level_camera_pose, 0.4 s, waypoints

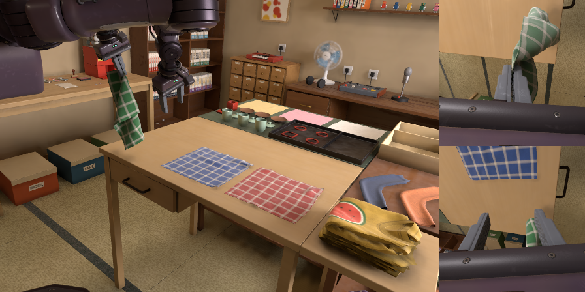R -136 293 1017, 0 91 42, -63 33 -70, 60. L -339 229 1166, 22 93 30, -68 36 -64, 2. Base. Camera 1332, 2 39 92, 100 -6 0
R466573504500591542437533430060 L415557542522593530432536436002 B500500500

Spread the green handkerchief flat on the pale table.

R464575505495589545436532430053 L414557542521594528415532457000
